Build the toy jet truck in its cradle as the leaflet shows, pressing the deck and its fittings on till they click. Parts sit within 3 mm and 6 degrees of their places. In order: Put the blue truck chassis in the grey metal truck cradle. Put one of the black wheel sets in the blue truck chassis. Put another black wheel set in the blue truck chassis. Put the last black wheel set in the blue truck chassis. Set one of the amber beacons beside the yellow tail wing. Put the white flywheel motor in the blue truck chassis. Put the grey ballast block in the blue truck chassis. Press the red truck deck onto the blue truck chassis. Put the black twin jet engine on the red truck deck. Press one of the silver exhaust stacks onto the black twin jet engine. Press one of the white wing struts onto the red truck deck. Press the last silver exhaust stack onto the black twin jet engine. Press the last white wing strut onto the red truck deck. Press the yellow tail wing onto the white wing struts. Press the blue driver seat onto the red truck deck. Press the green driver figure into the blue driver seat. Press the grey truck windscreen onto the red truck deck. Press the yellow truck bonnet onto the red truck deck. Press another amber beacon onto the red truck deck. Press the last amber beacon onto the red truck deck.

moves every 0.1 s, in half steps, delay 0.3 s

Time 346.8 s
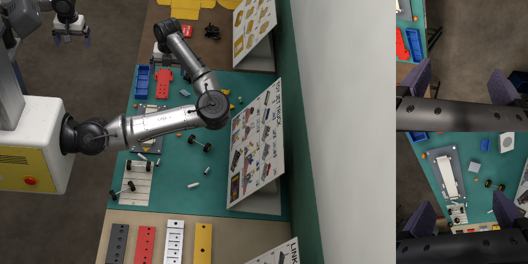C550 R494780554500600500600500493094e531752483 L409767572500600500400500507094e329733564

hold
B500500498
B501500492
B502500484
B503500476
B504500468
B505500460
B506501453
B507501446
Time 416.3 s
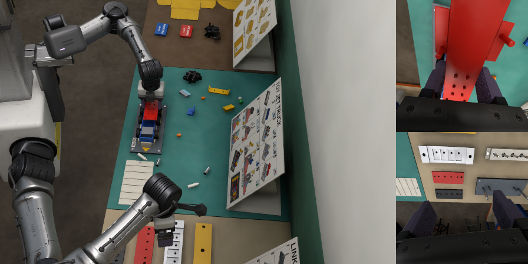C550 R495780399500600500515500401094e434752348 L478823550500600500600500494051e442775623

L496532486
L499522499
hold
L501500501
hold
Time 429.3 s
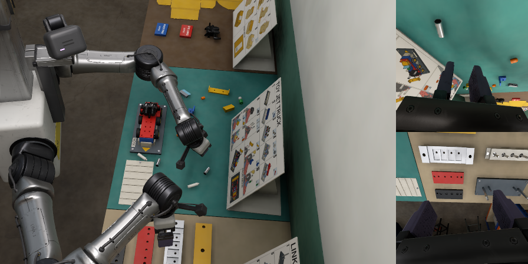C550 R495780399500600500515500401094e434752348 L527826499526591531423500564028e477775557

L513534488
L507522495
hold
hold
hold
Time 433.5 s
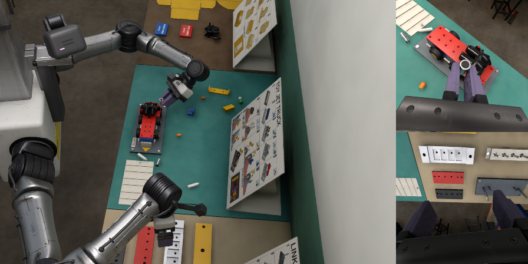C550 R495780399500600500515500401094e434752348 L489816550427557461453500588012e454787610

L500522500
hold
hold
hold
L500502500501498499500
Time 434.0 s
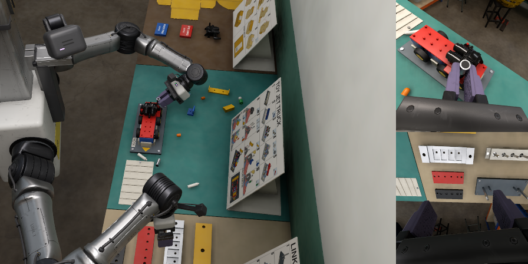C550 R495780399500600500515500401094e434752348 L486822554422550462456500590012e452790612

L499504499
L499506499501500499500
L499508499
L501510499
L500512500
L500510500
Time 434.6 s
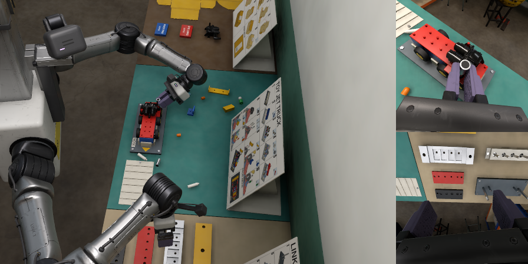C550 R495780399500600500515500401094e434752348 L486822553423551462456500590012e451790612

L499512501
hold
L497512500
hold
L494512500
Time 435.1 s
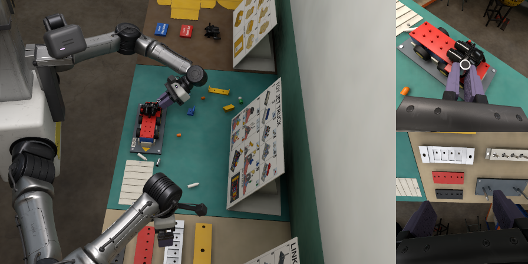C550 R495780399500600500515500401094e434752348 L486824553422550462456500590012e452791611

hold
L494504500
L494496500
L496496502
L500496503
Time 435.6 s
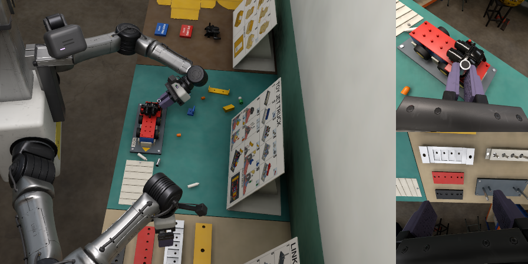C550 R496780399500600500515500401094e434752348 L487824553422550462456500590012e452791611

L502502504
L501508501
L499512499
L499512499
hold
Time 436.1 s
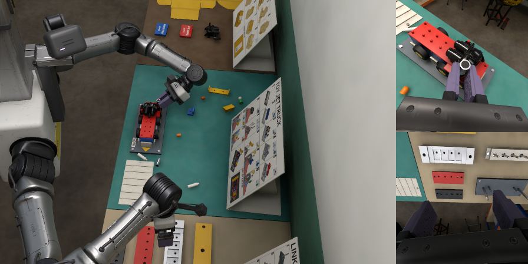C550 R495780399500600500515500401094e434752348 L486823554423551462456500590012e451790612

hold
hold
L500506500
L500510500
L500514500
L497518500
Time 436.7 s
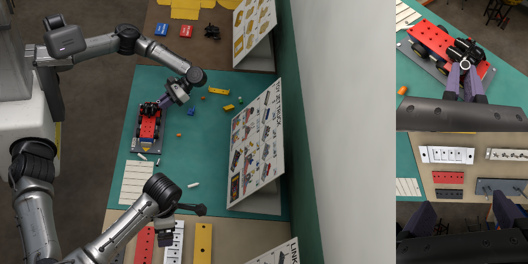C550 R495780399500600500515500401094e434752348 L486825554423551462456500590012e451791611

hold
L494516500
hold
hold
L494508500503500497510
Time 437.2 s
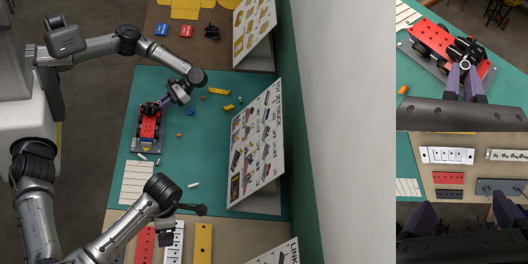C550 R496780399500600500515500401094e434752348 L487826554422550462456500590012e452792611

L493502499503500497506
L494502500
L497498500
L500480500
L500454500
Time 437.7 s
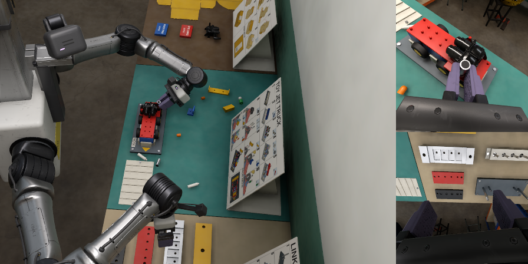C550 R495780399500600500515500401094e434752348 L486826554422550462456500590012e452792611

L500428500
L497418495500504500497e505454507
L488438471501526496500e529440483
L480470445504550490500e547432456
L476500422504560487500e559436434
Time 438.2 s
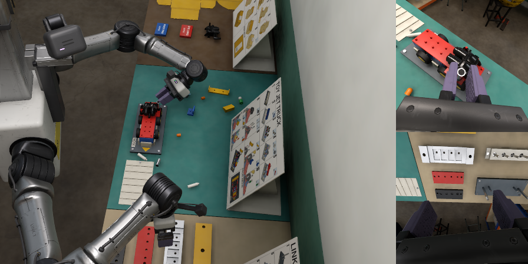C550 R495780399500600500515500401094e434752348 L486815554423551462456500590015e451788612

Re500500500 L474514415501556487500e559434422
Re501504501 L472528414499552489500e555444415
L471530415499550489500e553452405
L474536415499548489500e545472404
L477538415498548487500e540486401
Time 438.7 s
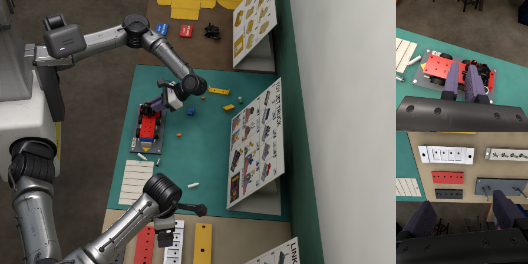C550 R495780399500600500515500401094e434752348 L480811537419559497497500600015e463772601

L478542422497544489500e533488403
L480542432497542492500e526492408
L484542446497538492500e518502422
L487540454495534493500
L491538462497528495500
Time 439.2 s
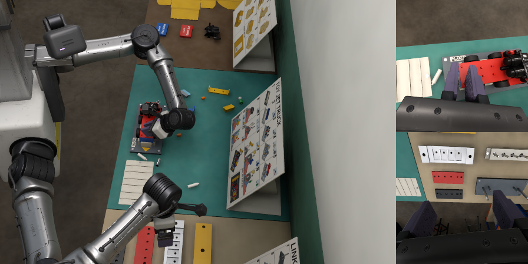C550 R495780399500600500515500401094e434752348 L474821516431566529538500592015e474765576

L493538469496520496500
L495538479497512497500
L497532489
L498520496
hold
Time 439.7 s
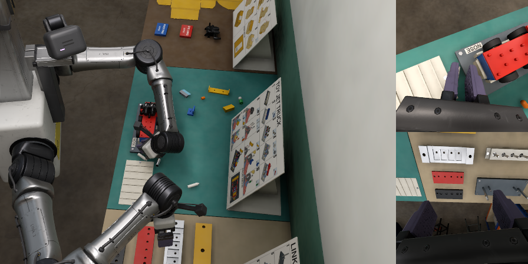C550 R495780399500600500515500401094e434752348 L471831506443570542560500580015e477768560

hold
hold
L500502500
L500508500
L499512501
L500512503
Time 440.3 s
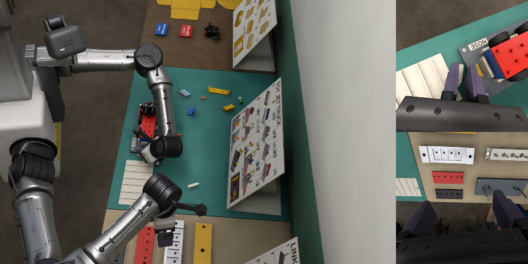C550 R495780399500600500515500401094e434752348 L471835505444571543561500579015e477771558

L500512503500502500500
L501512501
L500512500
L500512500
L500512500
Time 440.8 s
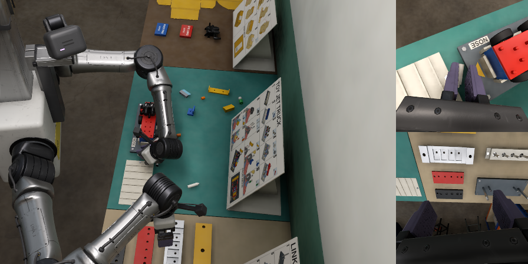C550 R495780399500600500515500401094e434752348 L471838505444571543562500579015e477773558

L500512500
L500512500
L500512500
hold
hold
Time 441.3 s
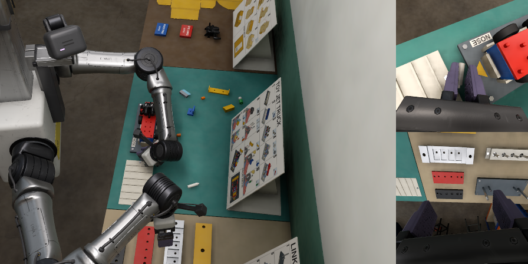C550 R495780399500600500515500401094e434752348 L471841505444571543562500579015e477775558

L500502500501500499485
hold
hold
hold
hold
hold
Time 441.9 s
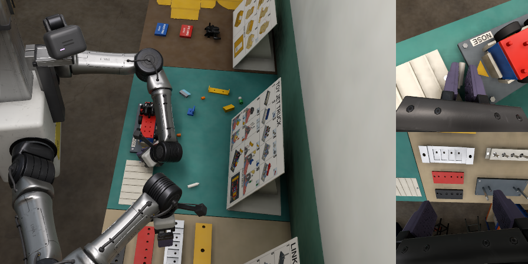C550 R495780399500600500515500401094e434752348 L471842505444571544562500579015e477776557

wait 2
L500478503
L502450504499502499500e501462511
Re500496500 L503422511493506493500e497436527
L505408521486510485500
L509408538476516473500
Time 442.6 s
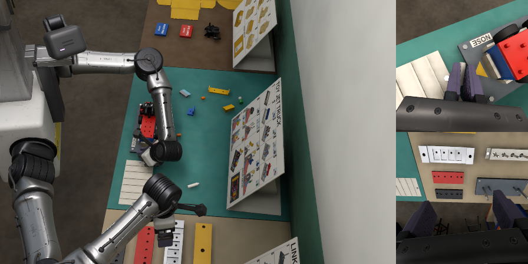C550 R495780399500600500515500401094e434752348 L471839506445571544562500579010e477775558

L514418553465522464500
L517432568458526460500
L517444577455526460500
L518456583454526462500
L519464587451526465500e407494653
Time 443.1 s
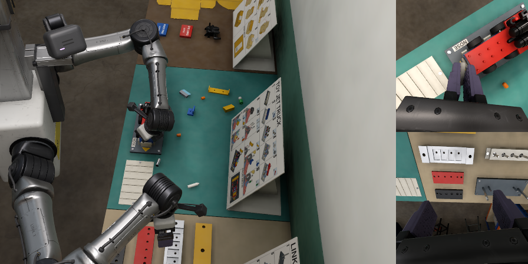C550 R495780399500600500515500401094e434752348 L474817514468588533572500569010e474757573

L518476591450528466500
L517486593449528470500
L514498590446526473500
L515504586445526475500
L512514580443526476500
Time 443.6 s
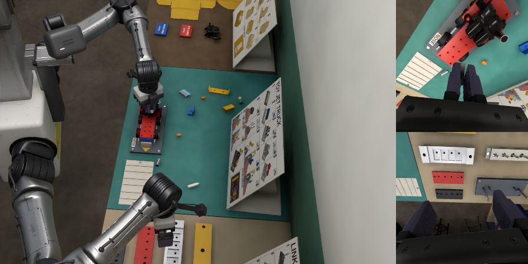C550 R495780399500600500515500401094e434752348 L478808536503600495587500550010e453752611

L511522572445526481500
L508530560451524483500
L507534549458520487500
L505542537470514492500
L506550527483508495500
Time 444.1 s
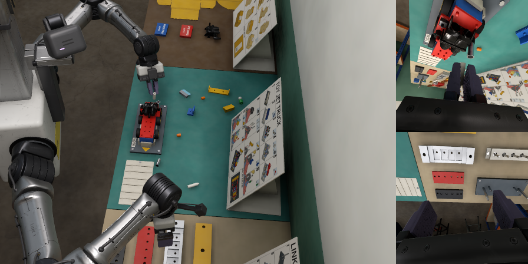C550 R495780399500600500515500401094e434752348 L481811557515583447596501528010e418768637

L504548514
L500540506499500499500e500504500
L499524501e504498498
Le500500500
L500500500
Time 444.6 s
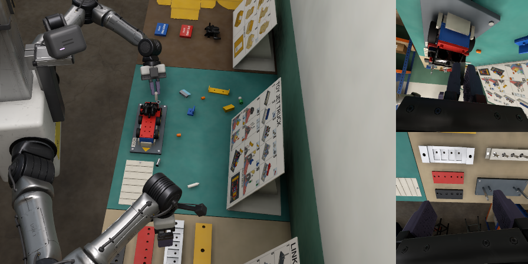C550 R495780399500600500515500401094e434752348 L482821564514571431598500520010e408776640

hold
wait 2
L500504500
L500508500
L499510499
L499510499
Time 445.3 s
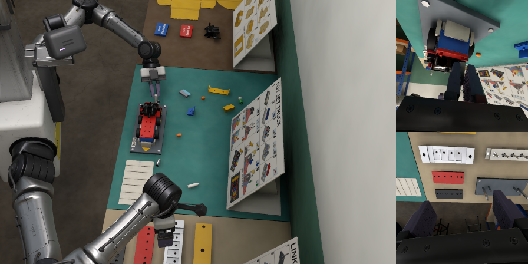C550 R495780399500600500515500401094e434752348 L482824564514571431598500520010e408776640

L500512500
L500512500
L500512500
L500512500501500501500
hold
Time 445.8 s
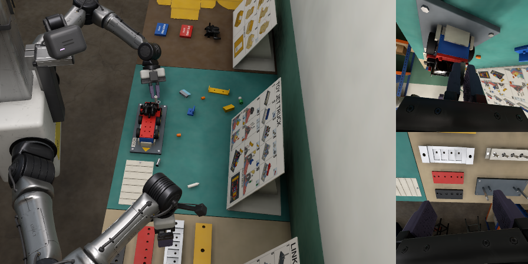C550 R495780399500600500515500401094e434752348 L482826564514571431598500520010e408777640

hold
L500514500
L500518500
hold
hold
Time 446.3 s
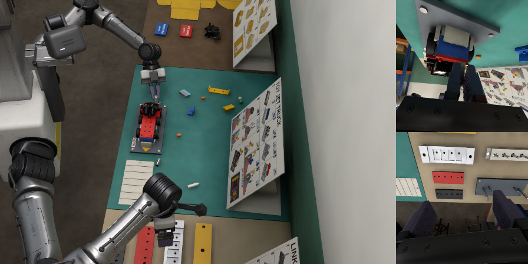C550 R495780399500600500515500401094e434752348 L482826564514570430598500519010e408778640

R498504520501492496460 L500508500504500501510
R497510543501482493460 L499502501504500501506
R497516567502470489460
R495520584505464486500 L499498501
R493526601506460484460 L500476500
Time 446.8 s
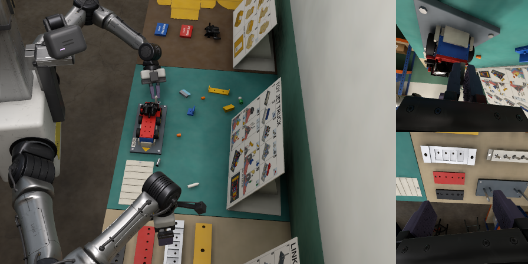C550 R495780402502600501518500402094e435752348 L482826564514570430598500519010e408778640

R494530612508460485460e544466529 L501452501503500500500
R493534619508462485460e552460535 L509438508514500502500
R491536621509464487460e559462545 L515440516530500505500
R491538621511466488462e568470556 L527454527547500510500
R491540621511466488500e573474562 L539472537559500512500
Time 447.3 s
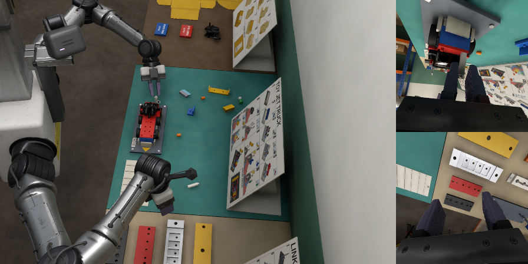C550 R494787426513599507549500413058e442747353 L482820564514572432598500519016e408776640

R491544621512466489500e576480568 L543482541562500512500
R491548618512468489500e576488573 L540488539557500511500
R490552617512468492500e578498580 L532494534550500510500
R490556617512466492500e577508585 L524498527543500509500
R490560614514466491500e573520586 L518502522532500507500
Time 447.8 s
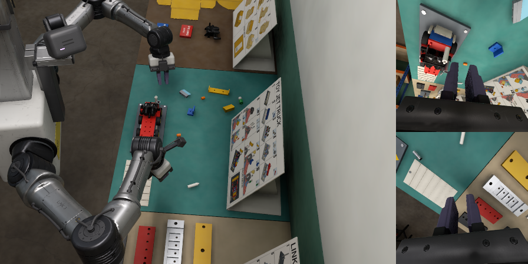C550 R492796453519596518571499429018e460739367 L489811571507593465598500519016e420767636

R489564608514466491500e567532584 L515506516523500504500
R490566598514466494500e560546574 L508506509514500502500
R492568587514468494500e551552566
R494568570512474495500e540554554
R495568554508482497500e531554552
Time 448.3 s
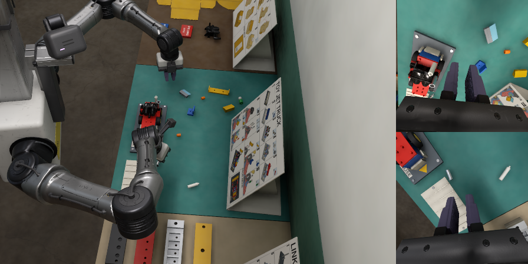C550 R488812485518592535589500455016e479741389 L496811578500600499598500519016e432762630

R498566538506488500500e524550540
R499562526504494498500
R501550514
R499538507
R500522503500500500500
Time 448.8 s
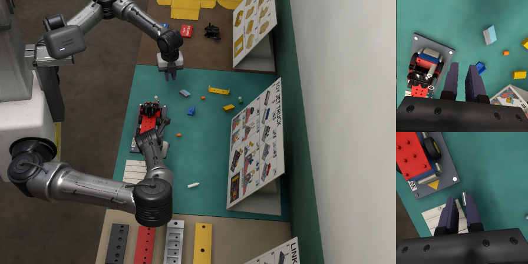C550 R487829500513589545596500472016e489754404 L496811579500600500598500519016e432761630

hold
hold
hold
R503516500
R506534500
R506538500
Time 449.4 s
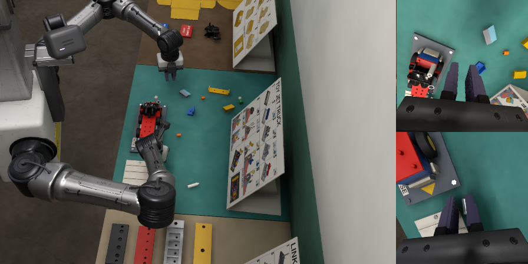C550 R487836501513588545596500473016e491761407 L496811578500600500598500519016e432761630

R503528500
R500516500
hold
hold
R500504500500500500484
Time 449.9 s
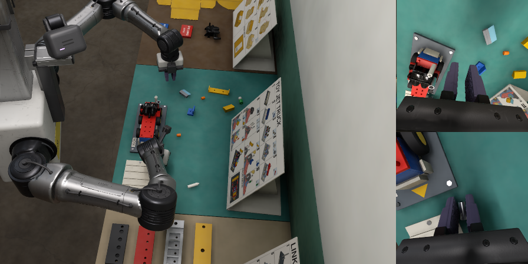C550 R488842501513588545596500473016e491766407 L496811578500600500598500519016e432761630

hold
hold
hold
hold
hold
hold
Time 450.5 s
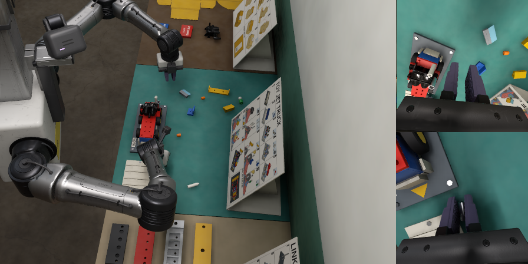C550 R488843501513588545596500473012e491767407 L496811578500600500598500519016e432761630

R499482501496496502500
R496464504490488502500
R490454515479468503500
R484462521468450503500
R480464528459436501500
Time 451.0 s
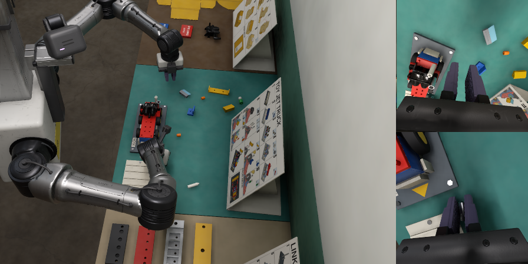C550 R488840501511589544597500475012e491765407 L496811578500600500598500519016e432761630

R475466531453430496500
R474468536451428491500e494446624
R474470541452428484500
R477472547458428478500
R477474549460428473500
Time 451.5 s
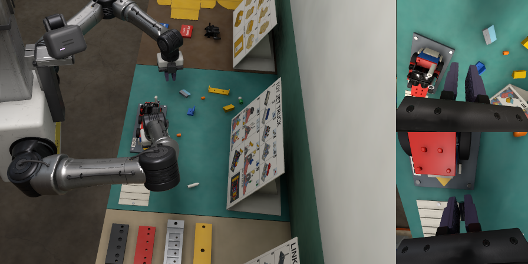C550 R483831507498599514597499524012e492747426 L496811578500600500598500519016e432761630

R479474551464430468500e459458621
R479474554468430464500e449456618
R481478558474430460500
R481482558478430459500e460494584
R481482558483428456500e483530558
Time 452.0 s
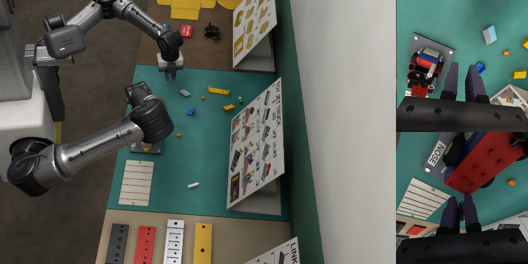C550 R477824520522596483564499577012e486736458 L496811578500600500598500519016e432761630

R482484559490428454500e502552537
R482486556497432455500e509558526
R483490552502436456500e504544522
R486494546506442460500e505536512
R487498539509448465500e507538507 L500502500
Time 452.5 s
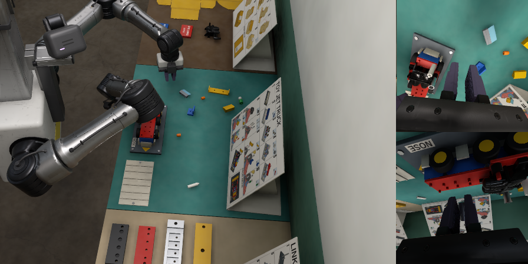C550 R472819535564576497505500600012e478737477 L496811578500600500598500519016e432761630

R486504533510458474500e511544502
R488512529507468480500e511544502
R493524520505482488500e511554499
R498530509e514556494
R500520500e511540494
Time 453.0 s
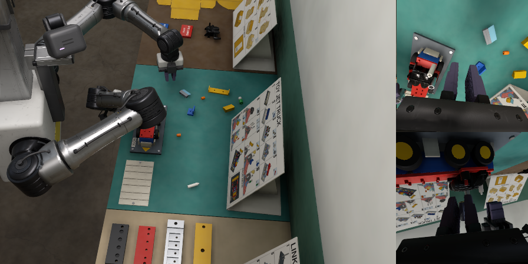C550 R468818545578553533461500592012e480748481 L496811578500600500598500519016e432761630

R501508499
hold
hold
R500500500
R503502500
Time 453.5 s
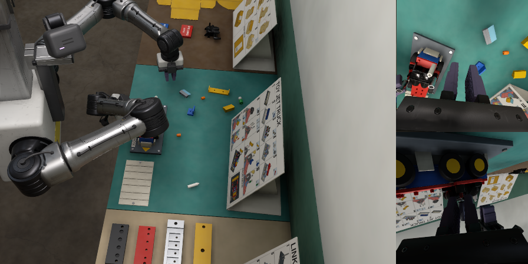C550 R468823547578550538456500590012e482758480 L496811578500600500598500519016e432761630

R504506501
R501510501
R500510500
R500510500
hold
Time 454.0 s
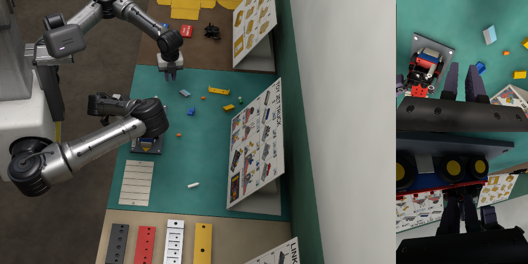C550 R468824547578550538456500590012e482759480 L496811578500600500598500519016e432761630

hold
hold
R500504500e501508499
R500510500e505522494
R500514500e507532493
R500514500e505528494
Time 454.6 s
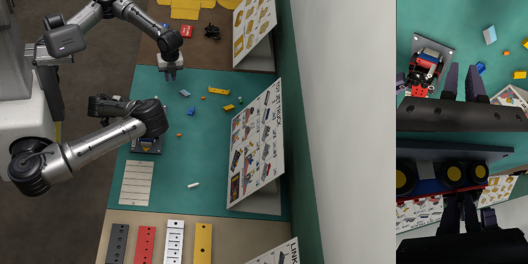C550 R468825547578550538456500590012e482760481 L496811578500600500598500519016e432761630

Re504520496
R501514499
hold
hold
R501506499496500504510 L505500480497508500511
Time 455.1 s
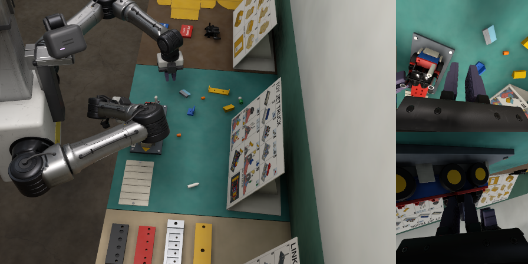C550 R468826547578548539456500590012e483765480 L496811578500600500598500519016e432761630

R501502499496500504506 L509502457494520500500
R501500499 L515504433492532500500
R501496499 L518506420490540499500
R500474500 L522506407489544501500
R500450500 L524508395489544501500e564502447
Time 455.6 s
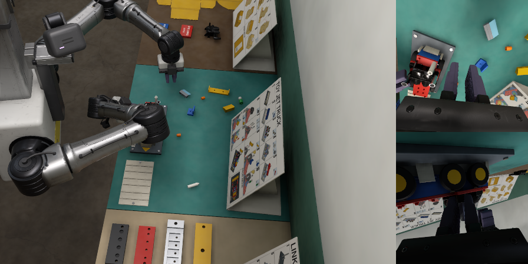C550 R468826547578549538456500590012e484765479 L497811575500600498599500513016e435761628

R500422497 L526510387489544501500
R502408489497502503500 L529512384490542502500
R509410460494514516500 L527514382489540503500
R520428427489526528500 L526514384490538505500e565514416
R526446402488532535500e525454412 L524516382490538505500e561514410
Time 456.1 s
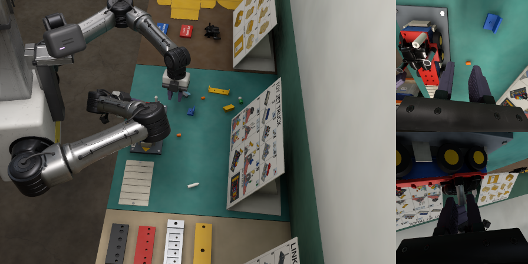C550 R468820547578550538456500590018e484759477 L501813553498600491598500479027e450763616

R526458392489532536500e519450404 L524518382492538503500e557516403
R525468388491532537500e519462388 L525522385490538505500e552524399
R525470385492530536500e517484381 L525520385492538506500
R526474384495528533500e513496375 L525524388492538506500
R529476381496528531500 L523526390492540506500
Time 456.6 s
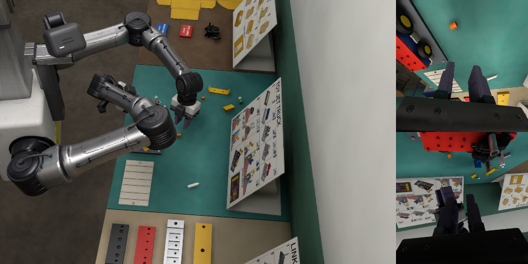C550 R473800529570569518475500597018e489746458 L509817520488598484583501444027e467767594

R529480381498528533500 L520528400495540506500
R526482381499528534500 L517530408495538506500
R524486382502528534500 L515532423496534507500
R525488385503528532500 L515534435496530507500
R524490392503528532500 L511536448497522503500
